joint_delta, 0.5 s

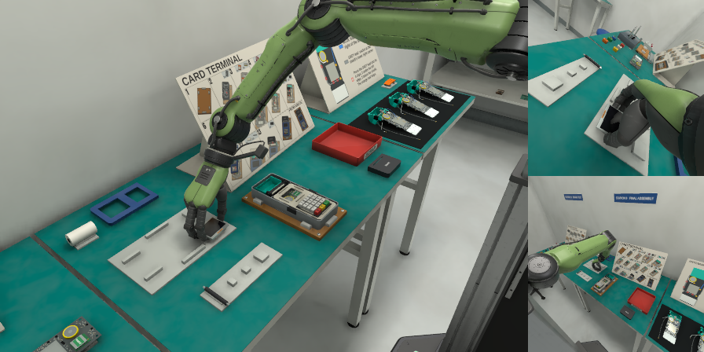R joints -53 91 72 22 86, 355 -597 841, 1 1 -100, 99 11 1, 51, tips 15 13 124, 23 79 125, 6 79 125, -10 43 56. Torso joints 719. Base. Camera 804 -78 1443, -63 -52 -57, -64 77 0

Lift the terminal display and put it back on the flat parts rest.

R500500500500500505t500497500i500503500m500503500r500500500 B500500500
